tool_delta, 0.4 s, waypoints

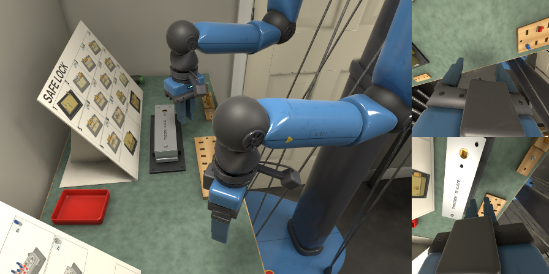R -46 482 623, 0 100 -1, 78 0 62, 18. L 50 461 294, 0 100 0, 37 0 93, 75. Base. Camera 575, 1 67 74, 100 -2 0

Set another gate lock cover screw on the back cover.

R523554500500501412500 L500500500 B500500500
